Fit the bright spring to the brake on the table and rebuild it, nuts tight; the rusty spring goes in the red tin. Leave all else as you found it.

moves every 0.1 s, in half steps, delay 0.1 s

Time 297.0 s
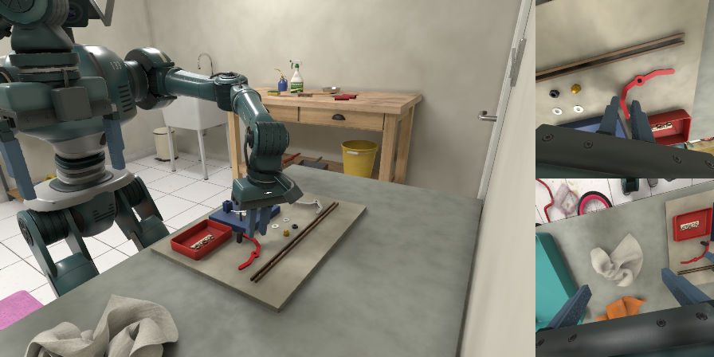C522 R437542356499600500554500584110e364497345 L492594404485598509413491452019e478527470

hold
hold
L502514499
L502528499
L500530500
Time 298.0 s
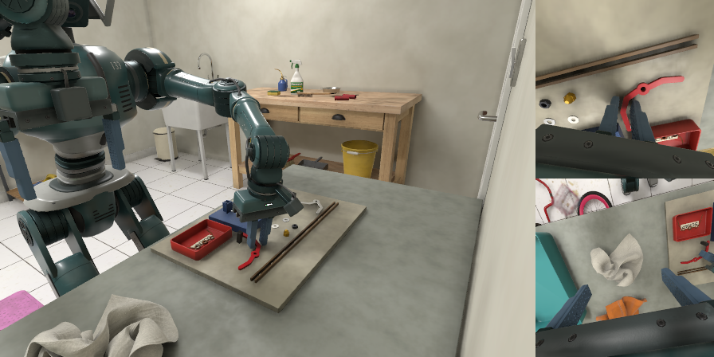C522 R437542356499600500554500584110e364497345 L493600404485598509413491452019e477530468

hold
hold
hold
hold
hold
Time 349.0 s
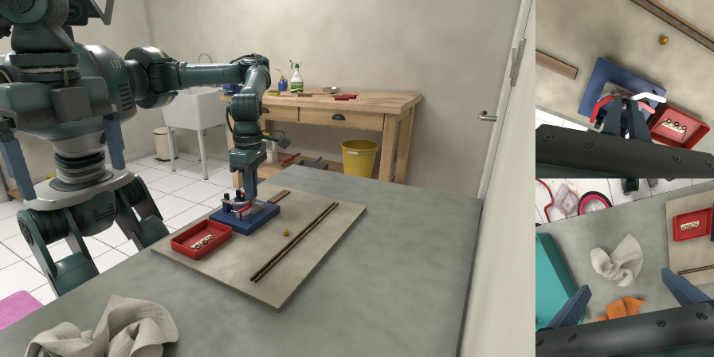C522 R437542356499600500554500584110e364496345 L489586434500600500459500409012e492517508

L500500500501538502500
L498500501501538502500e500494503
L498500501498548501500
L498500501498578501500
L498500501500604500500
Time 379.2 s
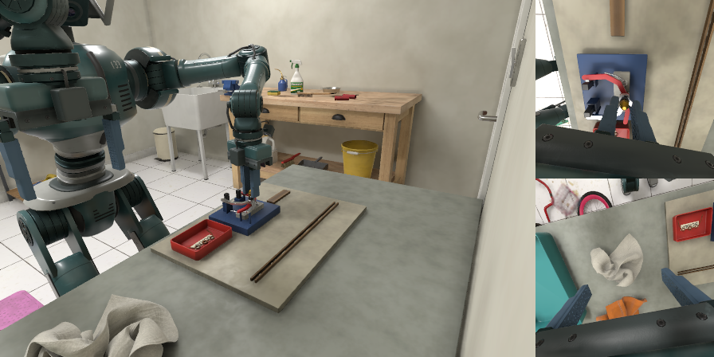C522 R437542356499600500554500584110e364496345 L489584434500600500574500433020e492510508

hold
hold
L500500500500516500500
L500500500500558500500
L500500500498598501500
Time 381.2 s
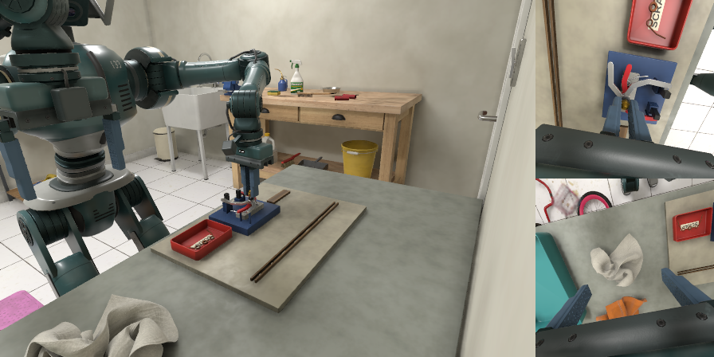C522 R437542356499600500554500584110e364496345 L489584434500600500429500570012e492514508

L500500500498614501500
L500500500501616502500e500500500
L500500500500616500500
L500500500500616500500
L500500500501616502500
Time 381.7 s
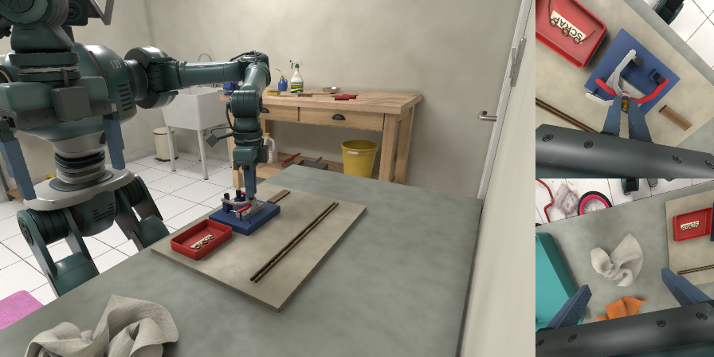C522 R437542356500600500554500584110e364496345 L489584434500600500529500596012e492515509

L500500500501616502500e500500500
L500500500500600500500
L500500500500556500500
L500500500500518500500
hold
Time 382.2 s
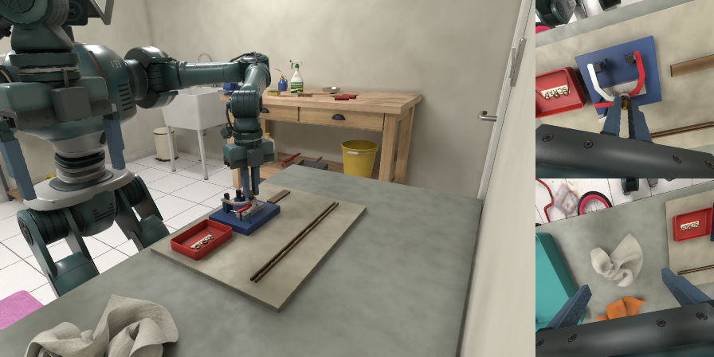C522 R437542356499600500554500584110e364496345 L489584434500600500589500546012e492516509

hold
L500500500500500500510
L500500500500500500508
hold
hold
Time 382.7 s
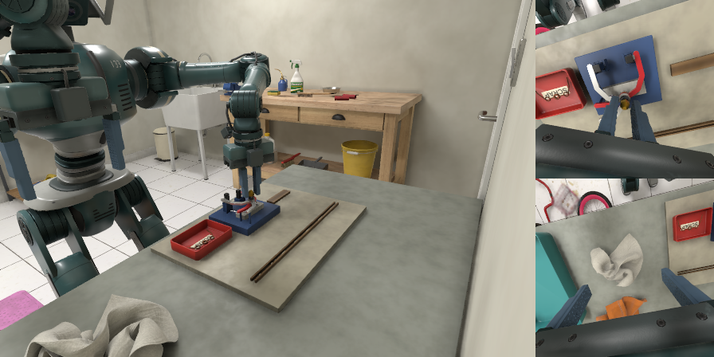C522 R437542356499600500554500584110e364496345 L489584434500600500589500546020e492516509

L500500500500486500500
L500500500500442500500
L498500501500402500500
L498500501500388500500e500492503
L500500500500386500500
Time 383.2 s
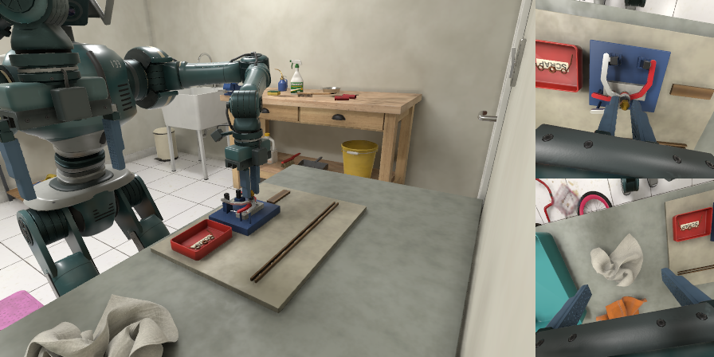C522 R437542356499600500554500584110e364496345 L489584434500600500564500577020e492516509

L500500500500384500500
L500500500500384500500
L500500500502384499500
L500500500502384499500e499492496
L500500500499384498500
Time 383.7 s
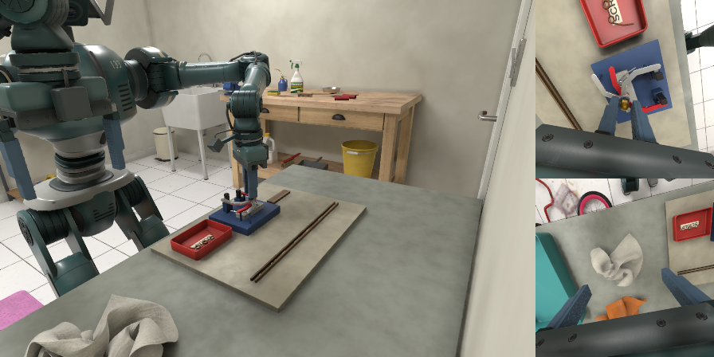C522 R437542356499600500554500584110e364496345 L489584434500600500452500587020e492515508

L500498500499386498500
L500500500500386500500
L500500500500384500500
L500500500500384500500e499492496
L500500500500384500500
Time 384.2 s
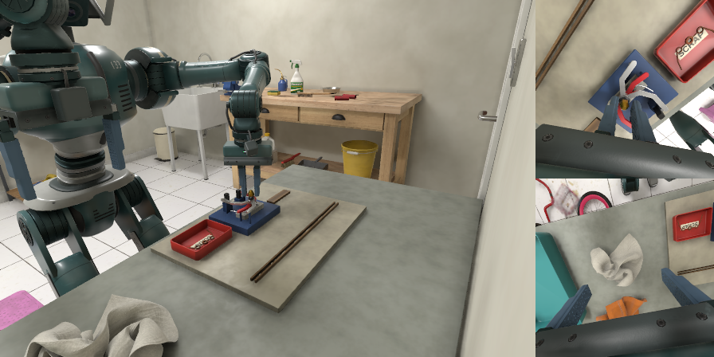C522 R437542356499600500554500584110e364496345 L489584434500600500400500498020e492514509

L502500499500384500500
L502500499502386499500
L500500500502386499500
L500500500500384500500e499488498
L500500500500384500500
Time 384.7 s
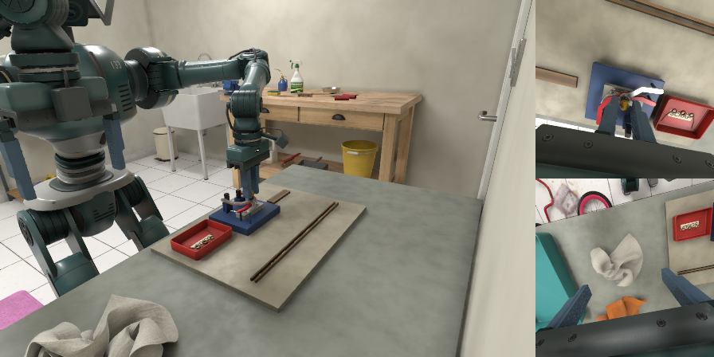C522 R437542356499600500554500584110e364496345 L489584434500600500456500410020e492513508

L500500500502384499500
L500500500502384499500
L500500500499386498500
L500500500500386500500
L500500500500398500487
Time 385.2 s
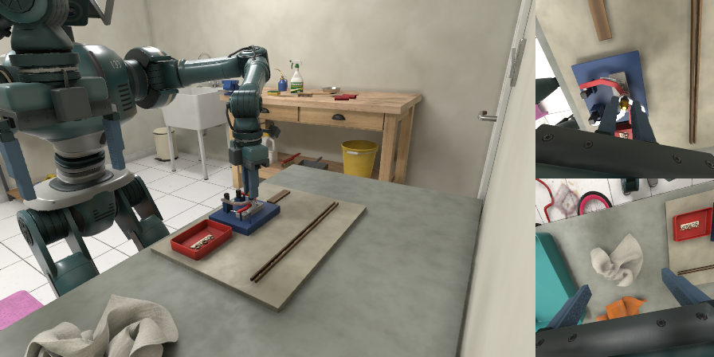C522 R437542356499600500554500584110e364496345 L489584434500600500559500419020e492511508

L500500500500442500500
L500500500500482500500
hold
L500500500500516500500
L500500500500558500500e499494498
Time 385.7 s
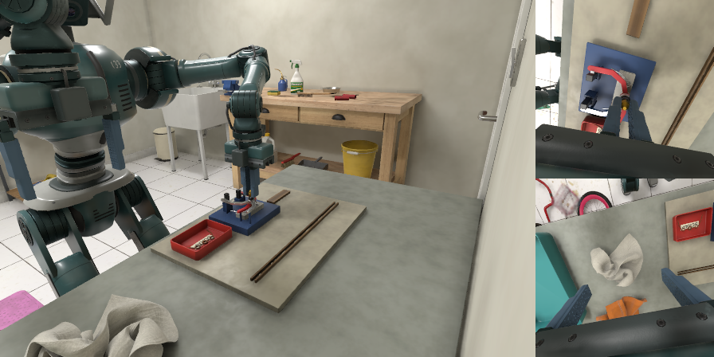C522 R437542356499600500554500584110e364496345 L489584434500600500584500445012e492511508

L500500500500598500500
L500500500500614500500
L500500500500614500500
L500500500500614500500
L500500500500616500500
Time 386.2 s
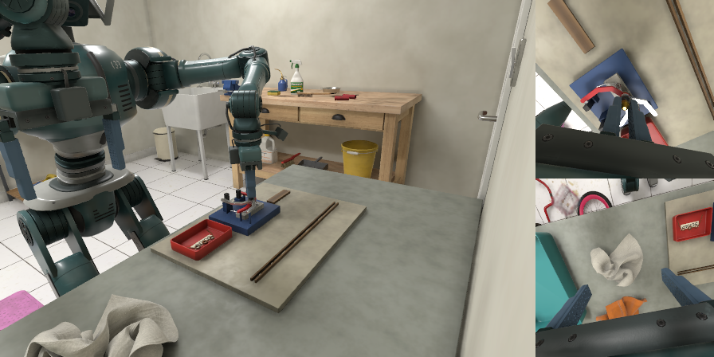C522 R437542356499600500554500584110e364496345 L489584434500600500506500400012e492511508

L500500500501616502500
L500500500501616502500e500500500
L500500500498616501500
L500500500498616501500
L500500500500614500500
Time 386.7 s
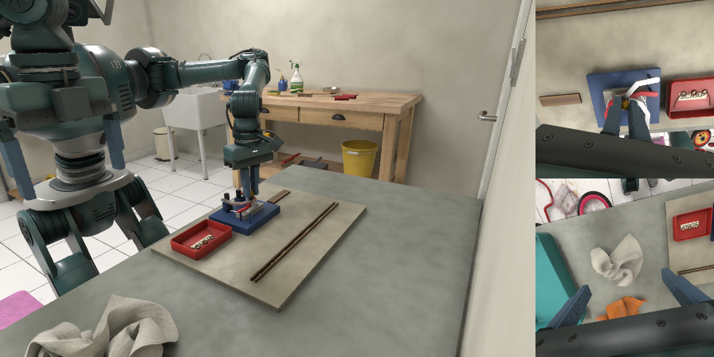C522 R437542356500600500554500584110e364496345 L489584434500600500414500449012e492513508

L500500500500614500500
L500500500501616502500e500500500
L500500500501616502500
L500500500501616502500
L500500500500616503500
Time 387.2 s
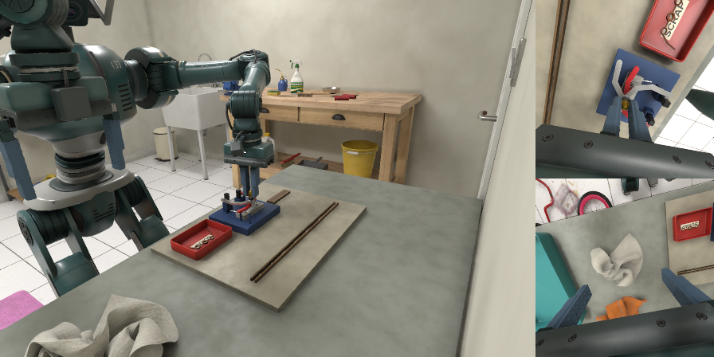C522 R437542356499600500554500584110e364496345 L489584434500600500415500553012e492514508

L500500500500614503500e500500500
L500500500500614500500
L500500500500616500500
L500500500500616500500
L500500500500616500500
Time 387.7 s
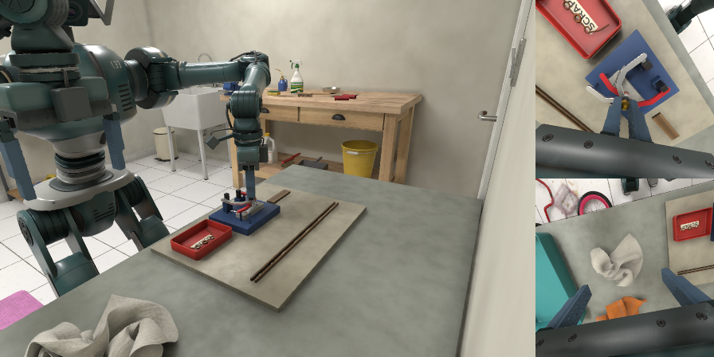C522 R437542356499600500554500584110e364496345 L489584434500600500507500600012e492515508

L500500500501616502500e500500500
L500500500501616502500
L500500500500600500500
L500500500500556500500
L500500500500518500500
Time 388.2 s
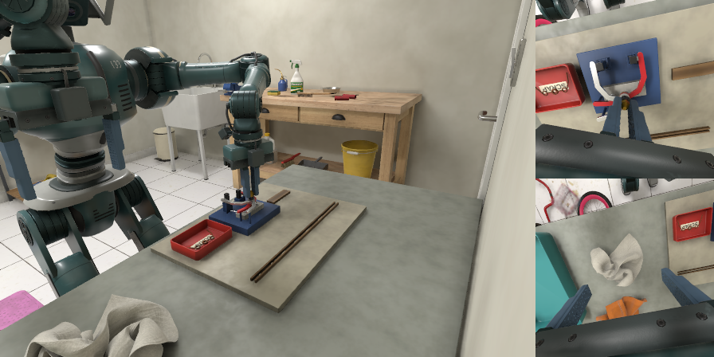C522 R437542356499600500554500584110e364496345 L489584434500600500585500553012e492516509

hold
hold
L500500500500500500510
L500500500500500500508
hold
hold
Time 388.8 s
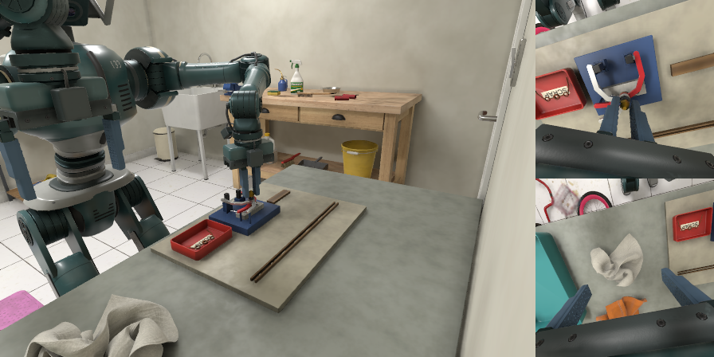C522 R437542356499600500554500584110e364496345 L489584434500600500589500546020e492516509

L500500500500486500500
L500500500500442500500
L500500500500402500500e499492496
L500500500500388500500
L500500500500386500500
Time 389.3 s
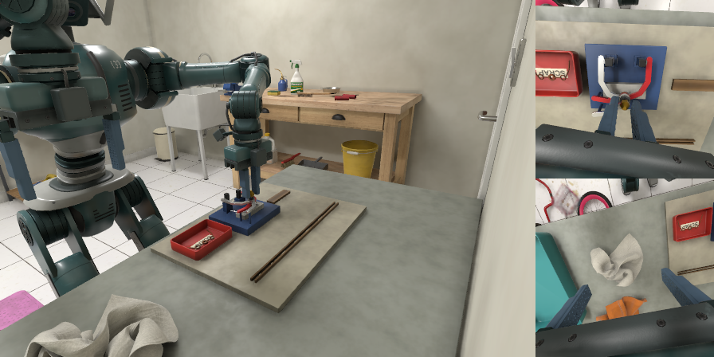C522 R437542356499600500554500584110e364496345 L489584434500600500564500577020e492515508

L500498500500384500500
L500500500500384500500
L500500500500384500500
L500500500500384500500e500494500
L500500500502384499500
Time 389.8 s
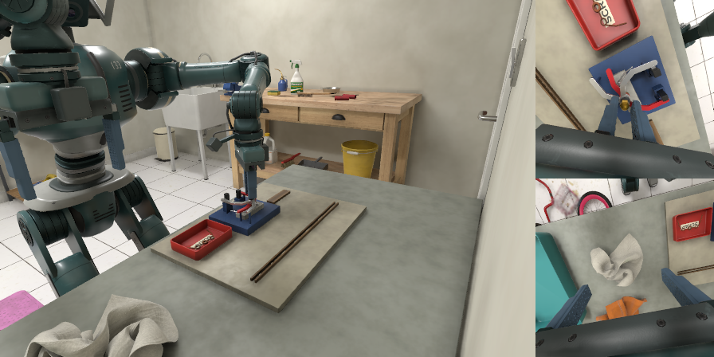C522 R437542356500600500554500584110e364496345 L489584434500600500461500592020e492515509

L500500500502386499500
L498500501499386498500
L500500500499384498500e499490498
L500500500500384500500
L500500500500384500500
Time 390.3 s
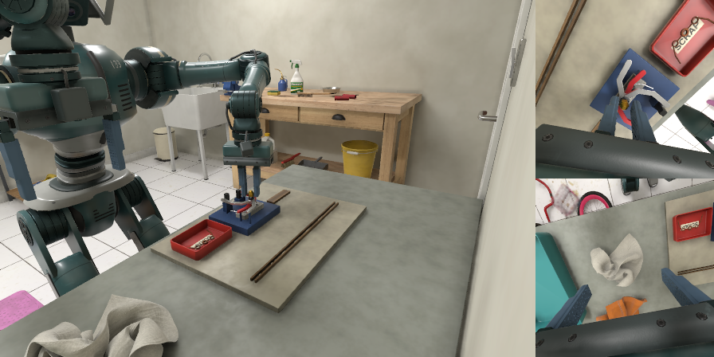C522 R437542356499600500554500584110e364496345 L489584434500600500400500508020e492513508

L500500500502384499500
L500500500502386499500
L502500499500386500500
L502500499500384500500e499492496
L500500500500384500500
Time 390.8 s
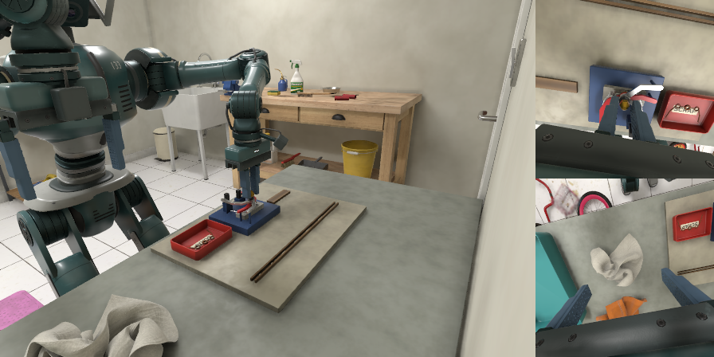C522 R437542356500600500554500584110e364497345 L489584434500600500446500416020e492513508

L500498500499386498500
L498500501500384500500
L500500500500384500500
L500500500502384499500e499492496
L500500500502400499487
